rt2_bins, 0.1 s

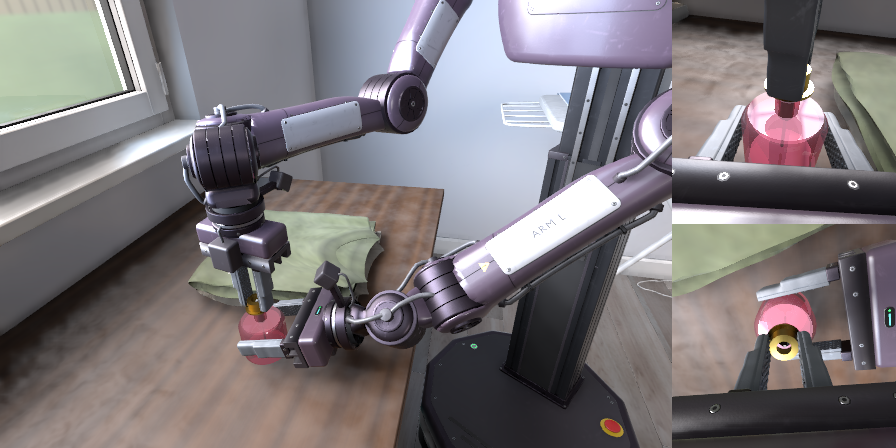R 588 -197 99, -1 -1 -100, -36 93 -1, 24. L 591 -201 41, 52 -81 -25, -84 -54 0, 67. Base. Camera 772 209 449, -56 -67 -49, -74 67 -7

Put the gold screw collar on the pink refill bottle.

0 128 128 126 128 128 128 255 128 128 128 128 128 128 122 128 128 128
